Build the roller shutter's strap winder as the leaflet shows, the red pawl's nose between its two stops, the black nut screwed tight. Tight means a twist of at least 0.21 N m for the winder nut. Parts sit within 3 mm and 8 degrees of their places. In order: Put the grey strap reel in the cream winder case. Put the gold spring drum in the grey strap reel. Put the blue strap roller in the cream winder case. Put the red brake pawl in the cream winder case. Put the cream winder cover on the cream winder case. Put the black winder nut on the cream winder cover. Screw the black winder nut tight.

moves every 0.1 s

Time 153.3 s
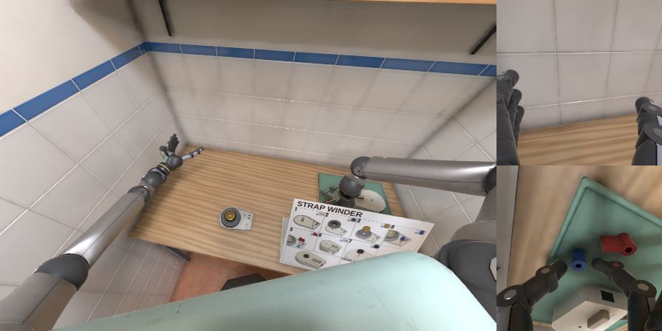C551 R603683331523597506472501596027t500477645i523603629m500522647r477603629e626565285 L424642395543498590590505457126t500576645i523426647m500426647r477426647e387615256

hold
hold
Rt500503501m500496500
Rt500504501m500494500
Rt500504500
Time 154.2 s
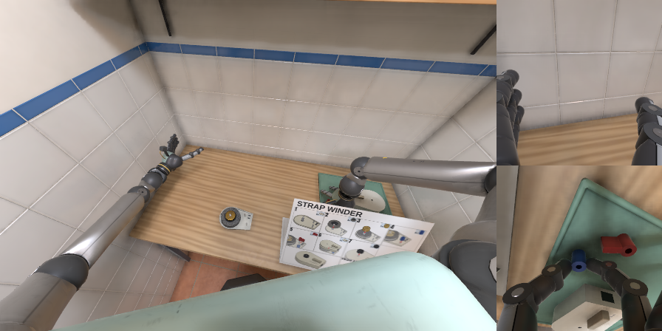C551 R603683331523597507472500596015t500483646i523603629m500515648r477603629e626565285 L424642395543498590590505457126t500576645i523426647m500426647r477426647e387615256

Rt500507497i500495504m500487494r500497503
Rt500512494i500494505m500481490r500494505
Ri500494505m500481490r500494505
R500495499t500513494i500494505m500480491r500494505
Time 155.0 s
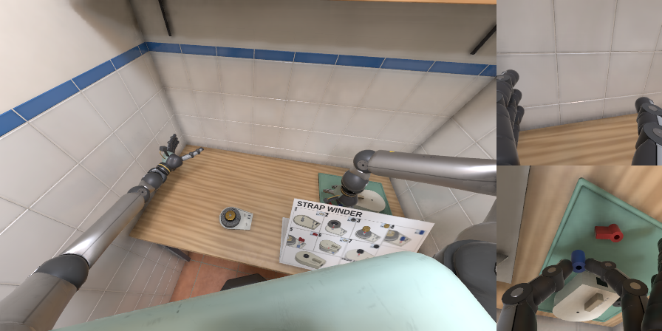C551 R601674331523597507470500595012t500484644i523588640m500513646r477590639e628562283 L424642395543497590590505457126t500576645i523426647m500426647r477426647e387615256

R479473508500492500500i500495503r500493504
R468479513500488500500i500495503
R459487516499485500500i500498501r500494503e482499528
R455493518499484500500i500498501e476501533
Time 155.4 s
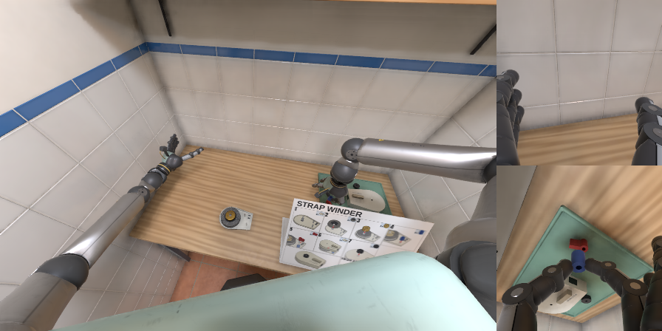C551 R586666338521597511452500588012t500484644i523585642m500513646r477582643e624561289 L424642395543498590590505457126t500576645i523426647m500426647r477426647e387615256

R453495519500483500500e473502533
R452495519500483500500i500498501r500496502e472502532
R454495518500483500500e470502530
R453495519501483500500
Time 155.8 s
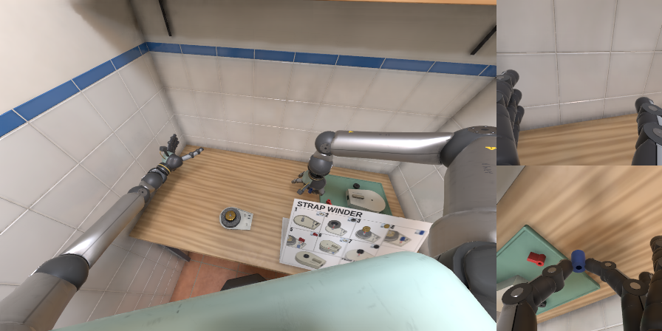C551 R565665347517597516431500572012t500484644i523583643m500513646r477579645e613562303 L424642395543498590590505457126t500576645i523426647m500426647r477426647e387615256

R454495519501483500500i500498501
R452495519500482500500
R453495519500483500500
R453495518500483501500e465498521
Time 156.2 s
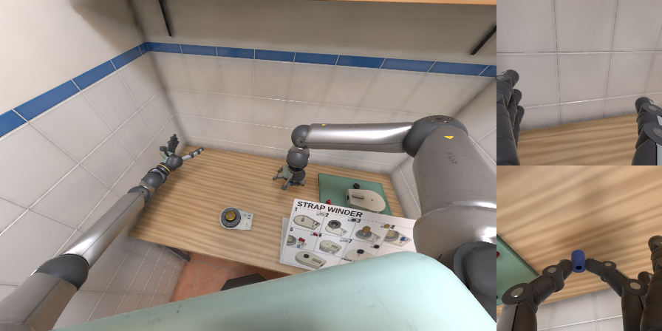C551 R544663356513597520414500552012t500484644i523582644m500513646r477578645e599563314 L424642395543498590590505457126t500576645i523426647m500426647r477426647e387615256

R454495517500483501500
R457496513501483500500
R458497506501482500500
R462498498500483500500
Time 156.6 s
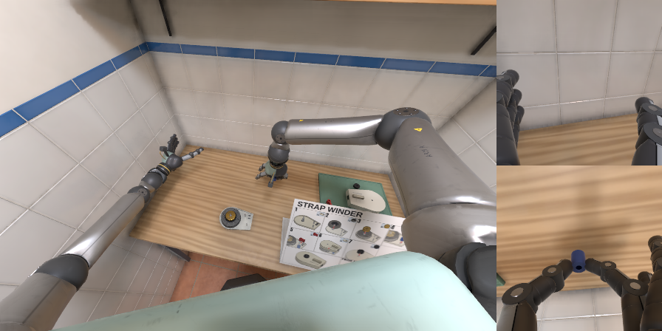C551 R525662360507597523404500527012t500484644i523582644m500513646r477578645e585562321 L424642394543497590590505457126t500576645i523426647m500426647r477426647e388615256

R466499489500483501500
R468501480500482501500
R472502472500483500500e487502504
R475504464500483500500e487500504
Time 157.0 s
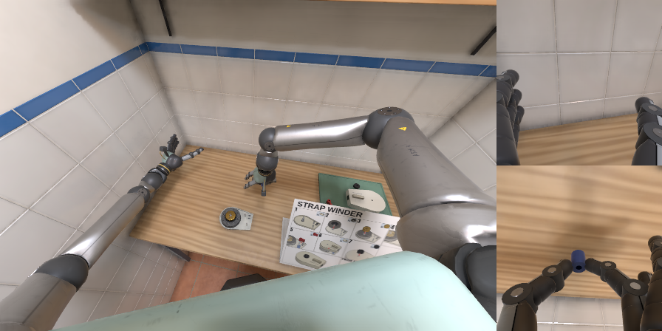C551 R511662351500597524400500501012t500484644i523582644m500513646r477578645e579563323 L424642394543497590590505457126t500576645i523426647m500426647r477426647e387615256

R478505458500483500500
R480505453500482500500
R481505452500482501500
R481505453500483501500
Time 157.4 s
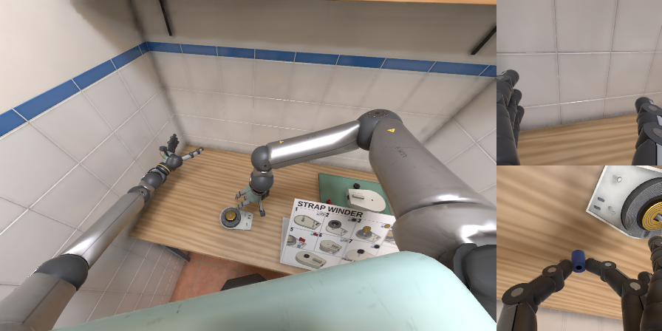C551 R502665331493597524403500474012t500484644i523582644m500513646r477578645e574565324 L424642395543497590590505457126t500576645i523426647m500426647r477426647e388615256

R480506452499483500500
R482510458499484500500
R486516467500485500500e484513500
R491519477500487500500e489512499
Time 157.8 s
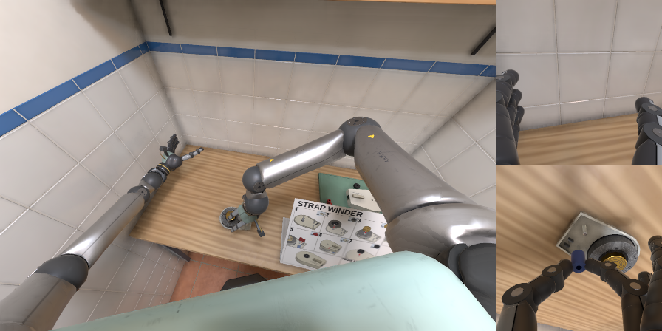C551 R494670315488597521412500452012t500484644i523582644m500513646r477578645e567570325 L424642395543497590590505457126t500576645i523426647m500426647r477426647e388615256

R496518487500491500500
R499512494500495500500
hold
hold
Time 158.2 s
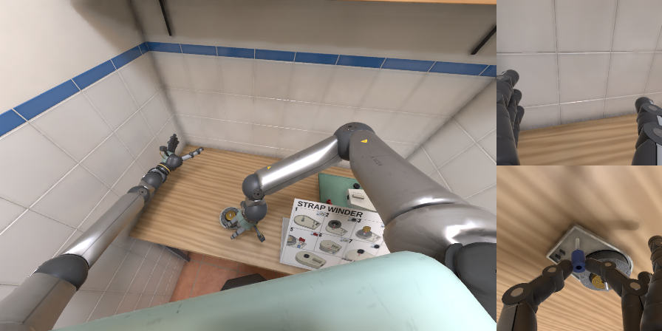C551 R493675313487597520416500446012t500484644i523582644m500513646r477578645e565574324 L424642395543497590590505457126t500576645i523426647m500426647r477426647e388615256

R501499499
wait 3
R502500499
hold
hold
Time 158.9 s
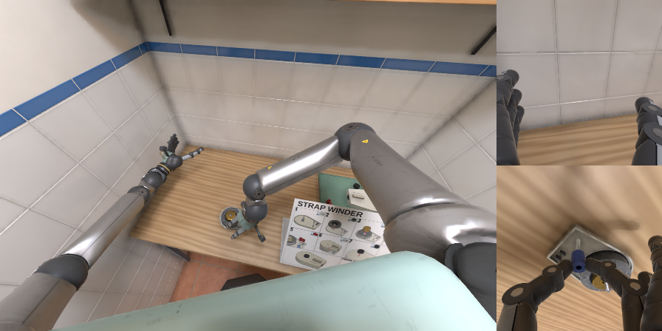C551 R493675313487597520416500446012t500484644i523582644m500513646r477578645e565574324 L424642395543497590590505457126t500576645i523426647m500426647r477426647e388615256

hold
R501503500499500503500
R501508501498500505500
R502510501
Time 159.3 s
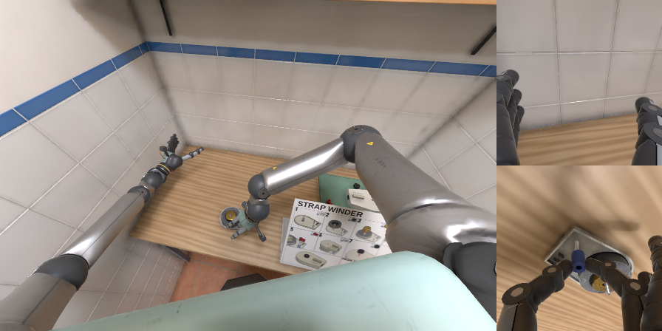C551 R493678313483597519416496446012t500484644i523582644m500513646r477578645e569575323 L424642395543497590590505457126t500576645i523426647m500426647r477426647e388615256

R502510500
R500510499
R500510499
R501510499
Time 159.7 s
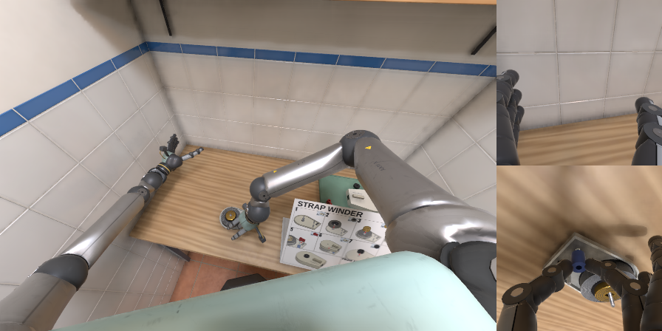C551 R493682313483597519416496446012t500484644i523582644m500513646r477578645e570578322 L424642395543497590590505457126t500576645i523426647m500426647r477426647e388615256

R501509499
R501505499
hold
hold
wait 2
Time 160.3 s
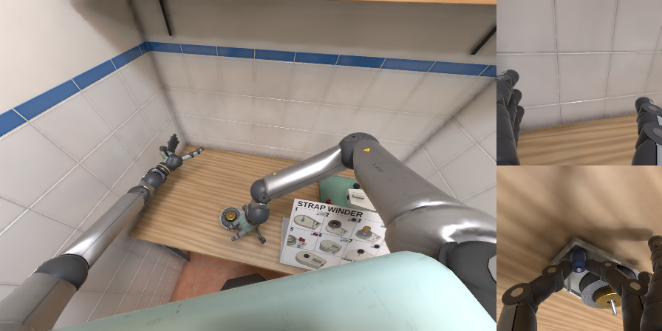C551 R493684313483597519416496446012t500484644i523582644m500513647r477578645e570580321 L424642395543497590590505457126t500576645i523426647m500426647r477426647e388615256

R501500499t500506498m500489496
Rt500499500m500499500
Rm500501500
hold
R501499499t500499500m500500499
R500497499m500501500
R500491500t500495500i500501499m500505500r500502499
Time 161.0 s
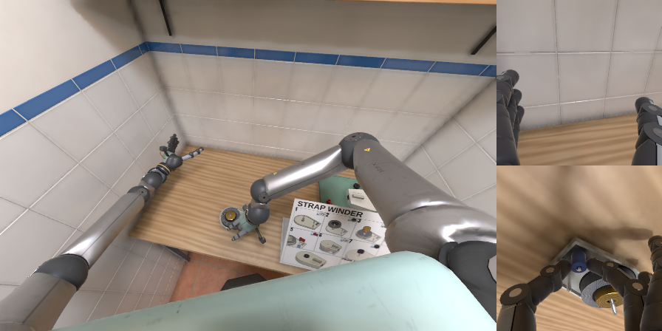C551 R493684313483597519416496446017t500482645i523582644m500516647r477578645e570580321 L424642395543497590590505457126t500576645i523426647m500426647r477426647e388615256

R500484500t500494500i500511493m500506500r500513493
R502476503t500495500i500513492r500514492e502484504
R503470507500501500500t500499500i500513491m500501500r500514492e504479505
R506475520500502500500i500511491r500512491e509480503
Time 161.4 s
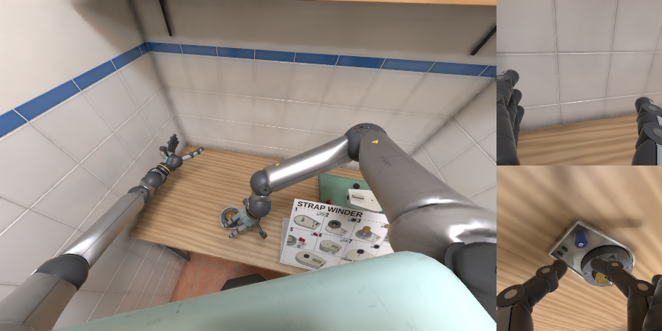C551 R494673316483597519415495447026t500477645i523595636m500521647r477593637e571574323 L424642395543497590590505457126t500576645i523426647m500426647r477426647e388615256

R510482533500503500500i500509493r500511492e515482501
R513487542500504500500e516484499
R515491547500504500500r500505496
R515493549500504499500m500501500
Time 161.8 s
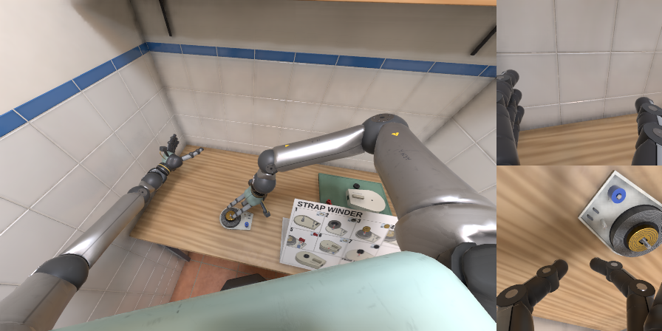C551 R500669335484597519413496452025t500478645i523603629m500520647r477602630e578567323 L424642395543497590590505457126t500576645i523426647m500426647r477426647e388615256

R515493548501504499500
R516492546501504500500
R517493543500504500500e504491500
R521494538500504500500
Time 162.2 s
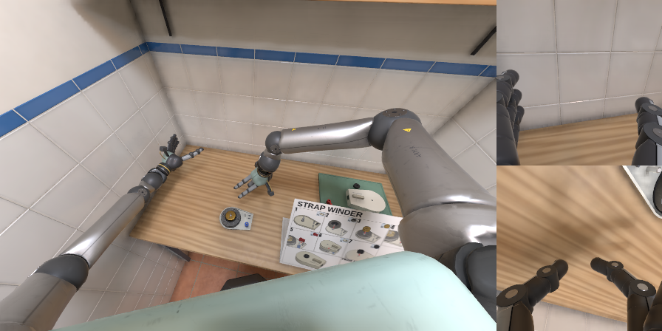C551 R507666355486597521410496457025t500478645i523602629m500521647r477603629e582563322 L424642394543497590590505457126t500576645i523426647m500426647r477426647e388615256

R524495531501504499500
R529497521501504499500
R533498513501504500500
R538500504500504500500
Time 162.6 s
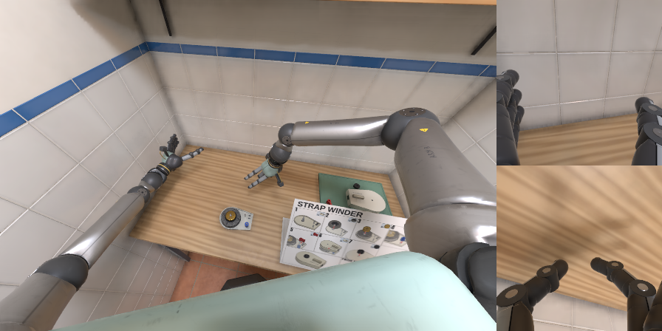C551 R521665364488597522407497463025t500478645i523602629m500521647r477603629e589561319 L424642394543497590590505457126t500576645i523426647m500426647r477426647e388615256

R542501497500504499500
R545502490500504499500e533495483
R547503485500504500500
R548503483500504500500
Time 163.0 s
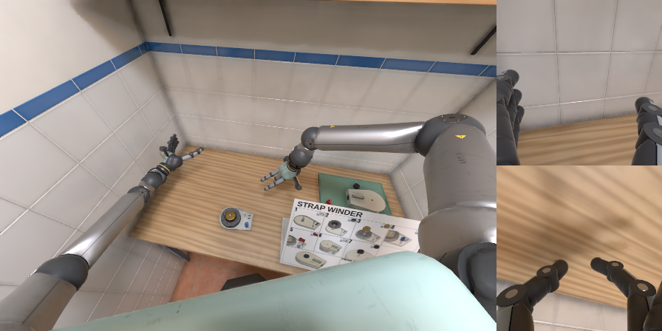C551 R541666360490597523405498468025t500478645i523602629m500521647r477603629e603560311 L424642394543497590590505457126t500576645i523426647m500426647r477426647e387615256

R548503482500504500500
R549503482500504499500
R548503483500503499500
R547504483500504500500e528495470
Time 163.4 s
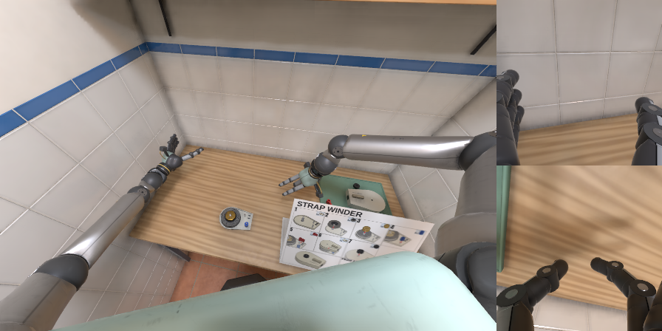C551 R562668353492597523404499474025t500478645i523602629m500521647r477603629e618560298 L424642395543498590590505457126t500576645i523426647m500426647r477426647e387615256

R548504482500504500500
R547502483500504499500
R548503482500504499500
R543503484500503500500
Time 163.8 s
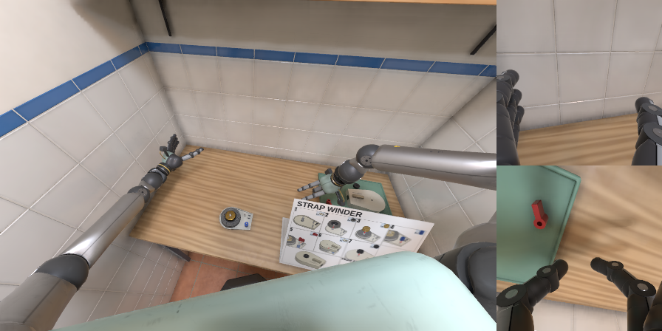C551 R583670345494597524402499479025t500478645i523602629m500521647r477603629e629558283 L424642395543498590590505457126t500576645i523426647m500426647r477426647e387615256

R538502486500503500500
R527501490
R518501493500502499500
R509500496
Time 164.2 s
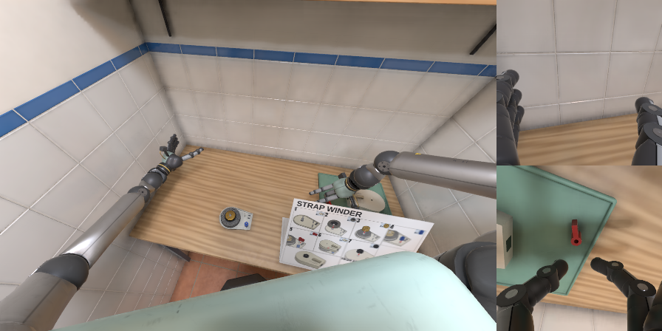C551 R594671342495597524402500483025t500478645i523602629m500521647r477603629e633558273 L424642395543498590590505457126t500576645i523426647m500426647r477426647e387615257

hold
hold
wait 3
R498498499
hold
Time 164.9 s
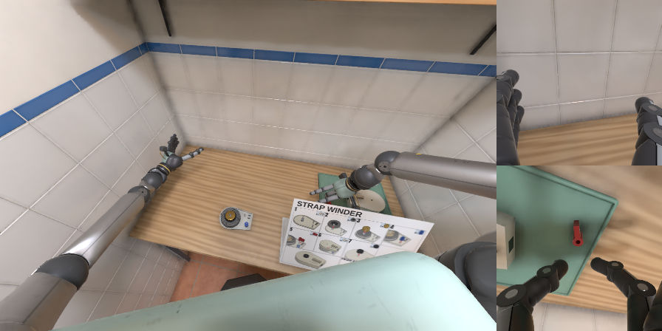C551 R594671341496597524402500483025t500478645i523602629m500521647r477603629e633558273 L424642395543498590590505457126t500576645i523426647m500426647r477426647e387615256

hold
hold
R500506499
R501514499501499500500
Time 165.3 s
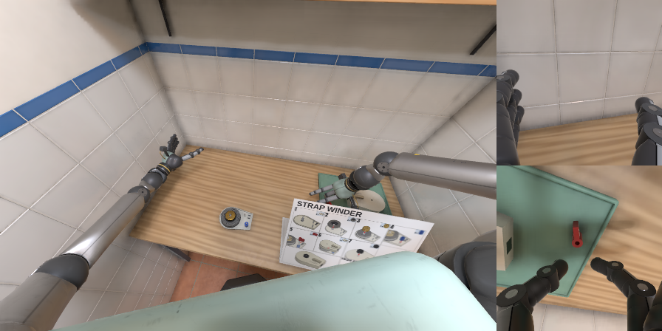C551 R594673342496597524402500483025t500478645i523602629m500521647r477603629e633558273 L424642395543498590590505457126t500576645i523426647m500426647r477426647e387615257

R501519499
R501521499500499500500
R501519499
R500516499
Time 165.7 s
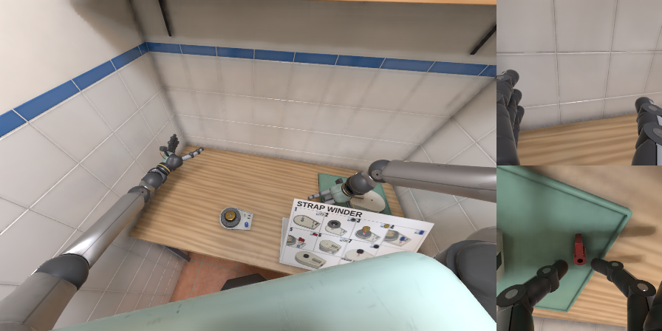C551 R595682342495597524402500481025t500478645i523602629m500521647r477603629e631561277 L424642395543498590590505457126t500576645i523426647m500426647r477426647e387615256

R499508499
hold
hold
R499499499
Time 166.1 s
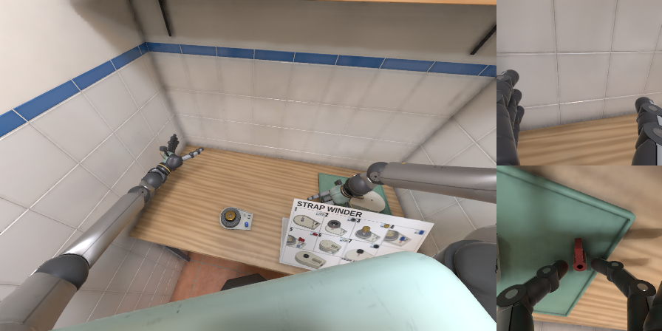C551 R595683342495597524402500481025t500478645i523602629m500521647r477603629e631562278 L424642395543497590590505457126t500576645i523426647m500426647r477426647e387615256

Rt500501500m500498500
Rt500504500m500495500
Rm500495500
Rt500504500m500495500
Rt500504500m500495500
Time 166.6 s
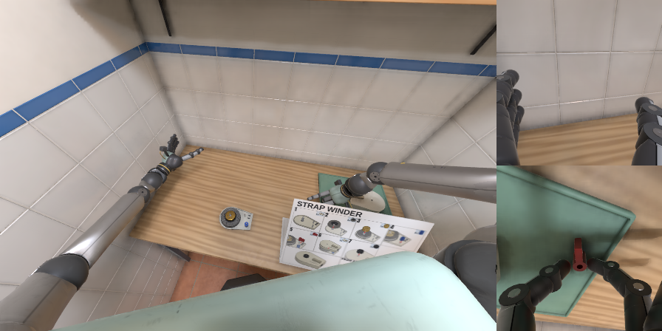C551 R595683342495597524402500481017t500481645i523602629m500516647r477603629e631562278 L424642395543498590590505457126t500576645i523426647m500426647r477426647e387615256

Rt500504500m500495500
Rt500504500m500494500
Rt500502499m500495498
Rt500507497i500497502m500488494r500497503
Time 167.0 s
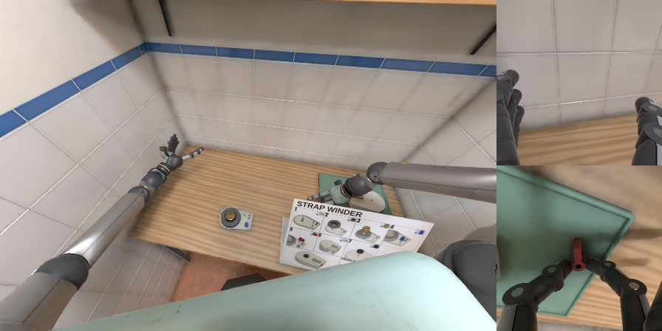C551 R595683342495597524402500481013t500483645i523602630m500513647r477603629e631562278 L424642395543498590590505457126t500576645i523426647m500426647r477426647e387615256

Rt500512495i500494505m500481490r500494505
R500498499t500512495i500494505r500492506
R499491499t500513495i500494505m500482492r500494505
R498483499t500509497i500494505m500488496r500494505
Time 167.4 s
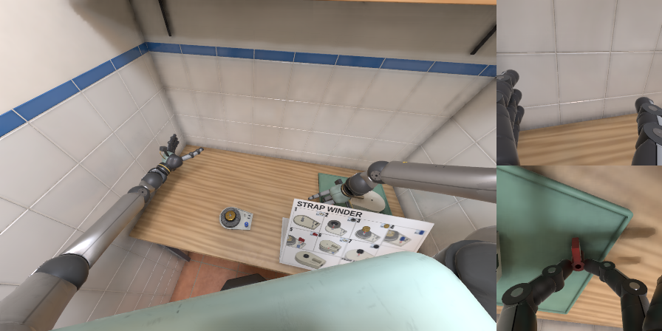C551 R595681342495597524402500481010t500484644i523595635m500512646r477595635e631561277 L424642395543498590590505457126t500576645i523426647m500426647r477426647e387615256

R496474500500499500500t500505498i500493505m500493497r500493505
R491470502500498500500m500492497r500495504
R481471508500496500500t500505498m500490496e497492508
R470478513500493500500i500497502m500491497r500497502
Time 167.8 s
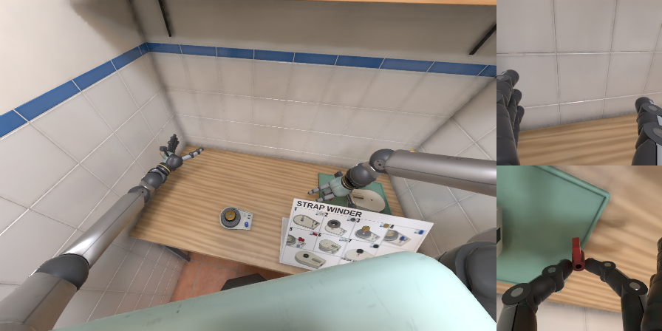C551 R589669345494597524403500476011t500484644i523589640m500513646r477590639e632558276 L424642395543497590590505457126t500576645i523426647m500426647r477426647e387615257

R460485518500490500500i500497502r500498501
R454492520500489499500r500499500
R451494522500489500500i500499500r500499500
R451495521500488500500r500498501
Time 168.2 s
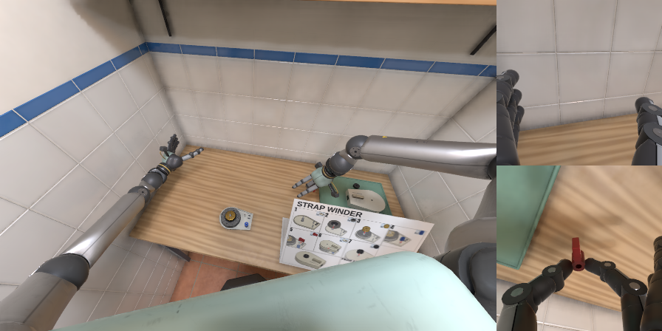C551 R569666354490597522408500461011t500484644i523586642m500513647r477587641e624558289 L424643395543498590590505457126t500576645i523426647m500426647r477426647e387615256

R451494520500488500500i500499500r500496502e468499539
R451494521500488500500i500497502r500495502e466496538
R452494521500489500500i500496502r500496502
R451494522500488500500r500496502
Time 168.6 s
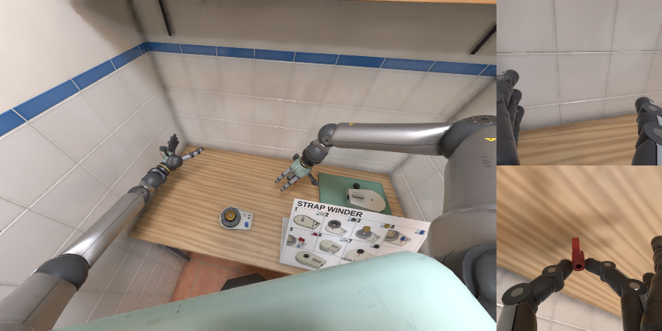C551 R547663363486597520417500445011t500484644i523583643m500513647r477582643e610557306 L424642395543498590590505457126t500576645i523426647m500426647r477426647e387615256

R452495521500488500500
R452495520501489500500i500498501
R454495515501488500500
R457496508500488500500
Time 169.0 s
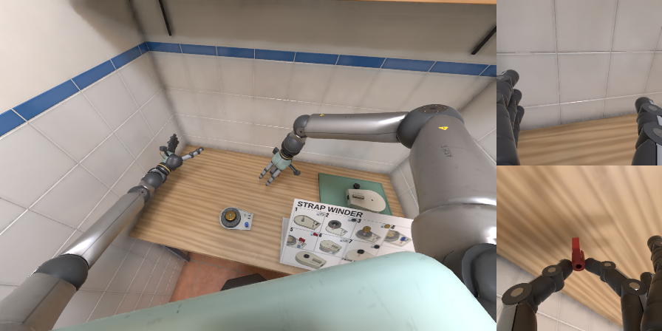C551 R527662371483597517428500430011t500484644i523581644m500513647r477580644e595558317 L424642394543498590590505457126t500576645i523426647m500426647r477426647e387615256

R460497500500488500500e468500515
R464499491501489500500e474499511
R468500481501489501500e481500508
R471502471500488501500
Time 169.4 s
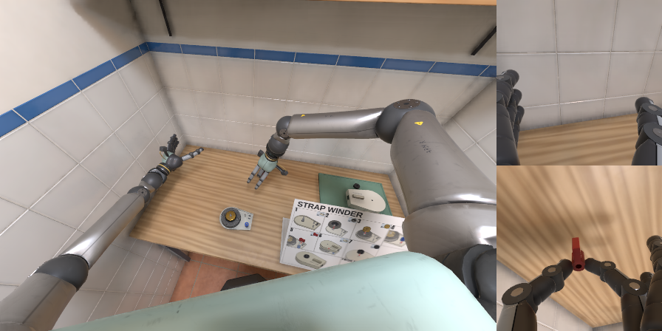C551 R511662366480597514441500419011t500484644i523580644m500513647r477580644e584557322 L424642394543497590590505457126t500576645i523426647m500426647r477426647e388615256

R475504462500488500500
R479505457500488500500
R480505452500488500500
R481505451500489500500
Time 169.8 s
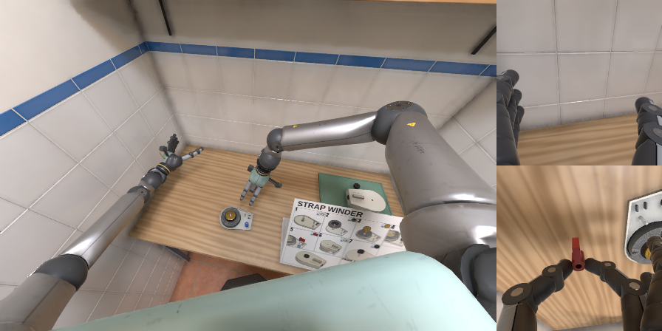C551 R501664347478597511457500410011t500484644i523580644m500513647r477580644e582559322 L424642394543497590590505457126t500576645i523426647m500426647r477426647e387615256

R481506450499489501500
R481508451499488501500e486507503
R485512460500489500500
R488517469500490500500
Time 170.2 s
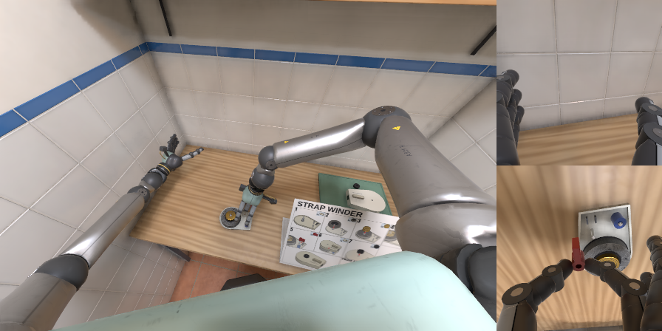C551 R493669328476597507473500404011t500484644i523580644m500513647r477580644e577563324 L424642395543497590590505457126t500576645i523426647m500426647r477426647e388615256

R493519480499492500500
R497516490500495500500
R500509495
R501502498
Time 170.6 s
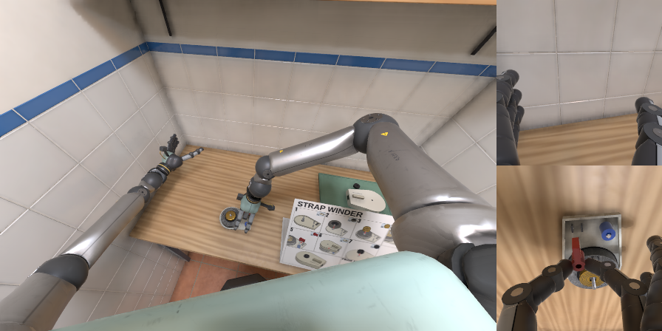C551 R491675324476597505479500402011t500484644i523580644m500513647r477580644e574567324 L424642395543497590590505457126t500576645i523426647m500426647r477426647e388615256

hold
hold
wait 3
R502500499
hold
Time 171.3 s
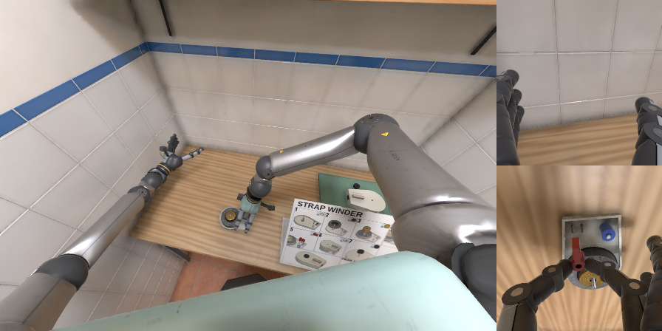C551 R492675324476597505479500402011t500484644i523580644m500513647r477580644e574568324 L424642395543497590590505457126t500576645i523426647m500426647r477426647e388615256

R501499499
hold
hold
R499503500498501499500
R498506500496502498500
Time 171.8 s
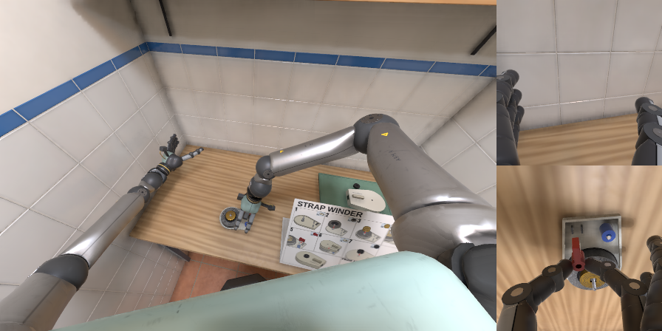C551 R492676324477597504478499402011t500484644i523580644m500513647r477580644e574568324 L424642395543497590590505457126t500576645i523426647m500426647r477426647e388615256

R499508500497502499500
R500510500
R501511500
R501510499500500500500
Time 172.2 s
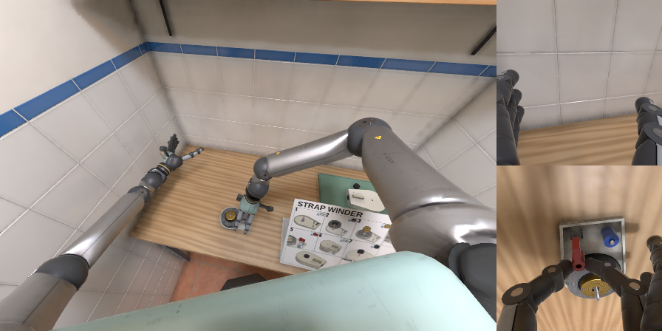C551 R491680324478597502477496403011t500484644i523580644m500513647r477580644e572571324 L424642395543497590590505457126t500576645i523426647m500426647r477426647e388615256

R501510499
R501510499
R501506499
hold
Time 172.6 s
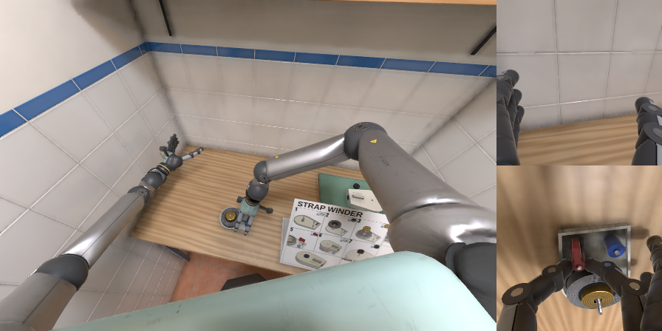C551 R491684324478597501477496403011t500484644i523580644m500513647r477580644e571573323 L424642395543497590590505457126t500576645i523426647m500426647r477426647e388615256

hold
Rt500504499m500493498
R500500499t500501499m500498499
Rt500499500m500501500
R501499499
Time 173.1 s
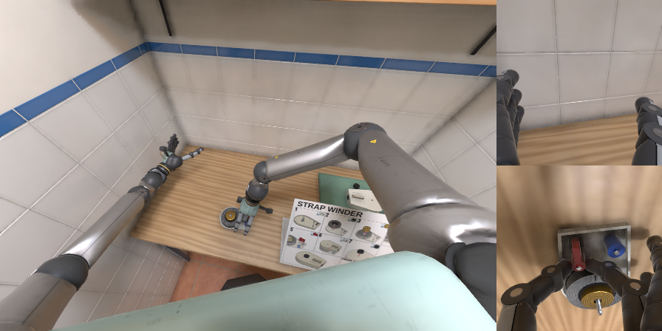C551 R491684324478597502476496403014t500483644i523580644m500514647r477580644e571573323 L424642395543497590590505457126t500576645i523426647m500426647r477426647e388615256

R501498499t500499500m500501500
R501497499t500499500
R500491499t500496500m500503500
R501483500t500499500m500501500e499487503
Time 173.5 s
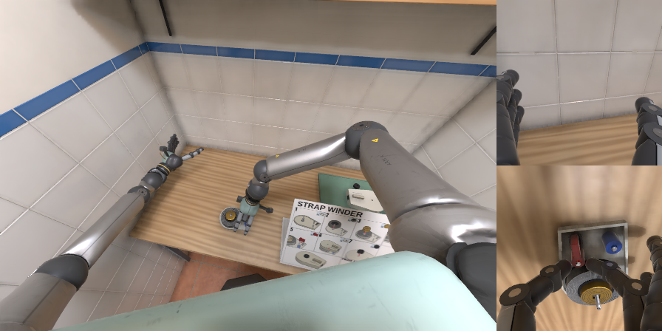C551 R491682324477597501476496403017t500481645i523580644m500516647r477580644e571573323 L424642395543497590590505457126t500576645i523426647m500426647r477426647e388615256

R503474503500502500500t500496500i500506497m500505500r500506497
R506470508500505500500i500514492r500513492
R513474519500512500500i500516490r500515491
R521482531500520500500i500514490r500513491
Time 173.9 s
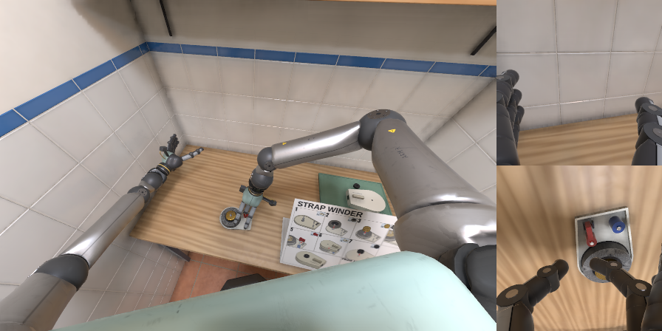C551 R495671331478597504464496407024t500478645i523594636m500520647r477593637e576565324 L424642395543497590590505457126t500576645i523426647m500426647r477426647e388615256

R526489538500524500500i500507494r500510492
R529490543501527500500i500506495r500507494
R530492544501527499500r500505496
R528492542501526499500i500503497
